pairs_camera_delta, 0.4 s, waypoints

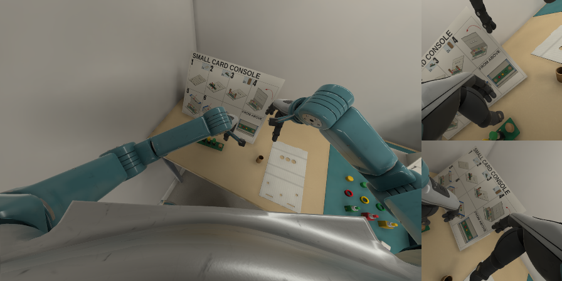R 220 -58 507, 0 51 86, 5 -86 51, 96, tips 15 -12 123, 21 106 124, 4 106 125. L 78 -27 606, 0 51 86, -44 77 -46, 33, tips 15 -23 124, 21 -71 125, 4 -71 125. Base. Camera 601, 0 -51 -86

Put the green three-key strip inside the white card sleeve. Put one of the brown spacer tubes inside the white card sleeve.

R: position x=-1 y=+0 z=-1 rotation rx=+0.1 ry=+0.0 rz=+0.0 | L: position x=-1 y=+0 z=+0 grip=+1 thumb thumb_x=+0 thumb_y=+1 thumb_z=+0 index index_x=+0 index_y=+0 index_z=+0 middle middle_x=+0 middle_y=+0 middle_z=+0 | base forward=-17 left=-11 turn_left=+9.9
